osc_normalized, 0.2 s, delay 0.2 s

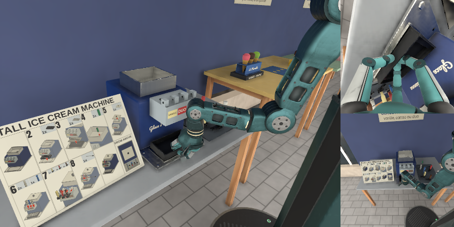R 456 -61 760, 44 -42 -79, 64 -47 61, 4, tips 0 -16 152, 7 4 152, -6 3 153. Base. Camera 393 652 1312, 13 -87 -47, -98 -17 5

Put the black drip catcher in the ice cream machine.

[0.006, -0.005, -0.004, 0.029, 0.047, 0.000, 1.00, 0.000, 0.000, 0.000, 0.000, 0.000, 0.000, 0.000, 0.000, 0.000, 0.000, 0.000, 0.000]
